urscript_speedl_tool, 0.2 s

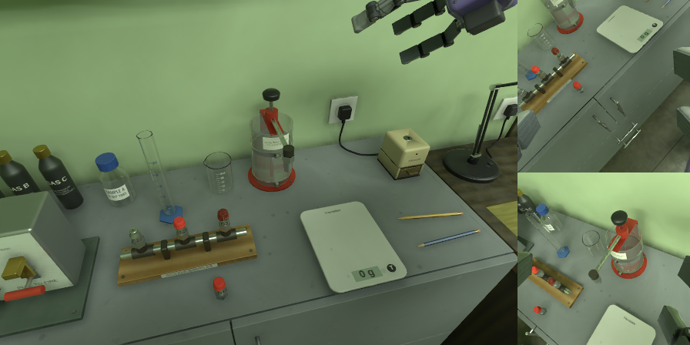R 184 162 507, -65 62 44, 74 38 55, 128. L -33 254 41, 22 63 75, 92 13 -38, 128. Camera 1456, -2 66 75, 100 3 0

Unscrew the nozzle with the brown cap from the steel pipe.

speedl(in_tool([0.000, 0.000, 0.000, 0.00, 0.00, 0.00]), a=5) # right
rq_move(80) # right
speedl(in_tool([0.000, 0.000, 0.000, 0.00, 0.00, 0.00]), a=5) # left
rq_move(0) # left
